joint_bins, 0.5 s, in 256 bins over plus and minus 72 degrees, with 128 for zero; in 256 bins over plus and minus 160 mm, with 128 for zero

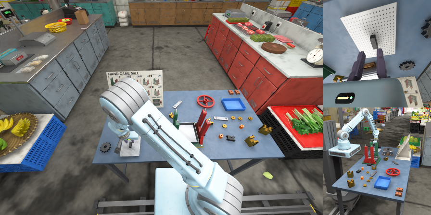R joints -59 48 -7 109 5 28 34, 348 394 77, 0 0 -100, -4 100 0, 28. Torso joints 595. Base. Head 0 49. Camera 17 184 779, 65 0 -76, 0 -100 0

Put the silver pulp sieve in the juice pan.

130 137 130 127 132 117 130 99 128 128 128 128 128 128
